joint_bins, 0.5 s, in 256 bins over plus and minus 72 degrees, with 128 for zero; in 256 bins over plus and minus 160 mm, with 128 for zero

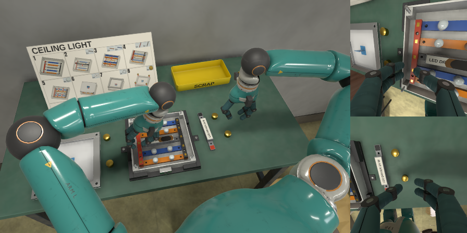R joints 125 89 -69 128 -67 96 -7, 399 -233 108, -1 -1 -100, -24 -97 1, 24, tips 0 -21 145, 12 20 146, -12 20 147. L joints 140 51 -91 111 -76 100 -15, 452 106 73, 8 36 -93, -19 -91 -37, 18, tips 0 18 145, 12 -17 147, -12 -17 147. Torso joints 313. Base. Camera 65 158 738, 53 -25 -81, -41 -91 1

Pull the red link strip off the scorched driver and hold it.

128 128 128 128 128 128 128 48 128 128 128 128 128 128 128 128 128 127 126 126 129 126 126 128 36 128 128 128 128 128 128 128 128 128 127 128 128 128
